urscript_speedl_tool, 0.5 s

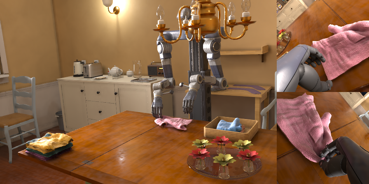R 116 586 1958, -1 100 -6, -17 -6 -98, 0, tips 14 47 121, 22 59 126, 2 57 124, -13 52 122, -28 54 110. L 303 528 1868, -3 100 -5, 56 6 83, 50, tips 15 -14 124, 21 -79 125, 4 -79 125, -12 -79 122, -27 -82 110. Base. Camera 1362, -1 19 98, 100 7 0

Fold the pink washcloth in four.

speedl(in_tool([0.000, 0.000, 0.000, 0.00, 0.00, 0.00]), a=5) # right
rq_move(255) # right
set_thumb([0.000, 0.000, 0.000]) # right
set_index([0.000, 0.000, 0.000]) # right
set_middle([0.000, 0.000, 0.000]) # right
set_ring([0.000, 0.000, 0.000]) # right
set_little([0.000, 0.000, 0.000]) # right
speedl(in_tool([0.003, -0.004, 0.020, 0.00, 0.00, 0.00]), a=5) # left
rq_move(112) # left
set_thumb([0.000, 0.004, 0.000]) # left
set_index([0.000, -0.004, 0.000]) # left
set_middle([0.000, -0.004, 0.000]) # left
set_ring([0.000, -0.004, 0.000]) # left
set_little([0.000, 0.000, 0.000]) # left
set_base([0.000, 0.000, 0.000])
